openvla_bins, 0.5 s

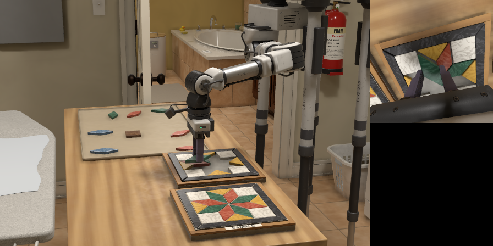R 40 97 1714, 0 95 30, -19 -29 94, 37. Base. Camera 655, 0 -96 -29

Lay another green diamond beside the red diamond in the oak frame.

129 135 126 128 127 127 72 128 128 128
